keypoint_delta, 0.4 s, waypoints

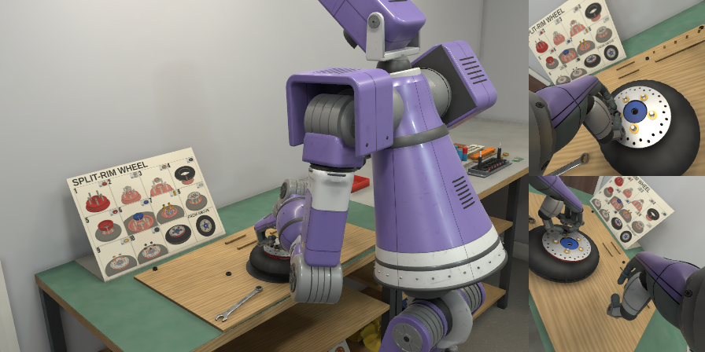R 156 587 1476, 0 100 0, -96 0 27, 12, tips 18 27 106, 17 66 108, 6 43 74, -10 40 66. L 2 642 1326, 10 99 10, 80 -1 -60, 7, tips 17 -31 106, 18 -63 108, 6 -43 74, -10 -40 66. Base. Camera 709, -1 31 95, 100 5 0

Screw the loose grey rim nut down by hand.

R500500500504500497495500499i500500500m500500500r500500500 L500500501496501500507500497t500500500i501507500m500500500r500500500 B500500500
